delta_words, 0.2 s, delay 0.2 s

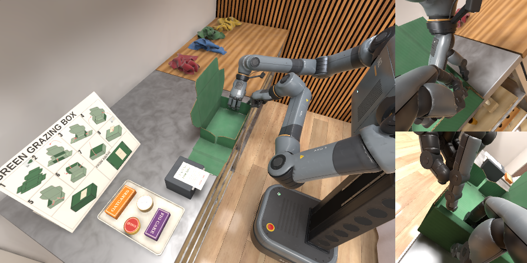R 204 713 809, 0 100 0, -46 0 -89, 5, tips 18 36 122, 24 57 125, 6 58 124, -14 59 121. L 286 659 732, 0 100 -1, 76 0 -65, 0, tips 35 -77 94, 29 -107 123, 6 -41 64, -13 -37 60. Base. Camera 1555, 0 75 67, 100 1 0

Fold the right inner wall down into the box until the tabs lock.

R right 0 close 5t502509497i499491497m500496499 L left 4 down 20 near 1t500500500i500496497m500500500r500500500 B500500500
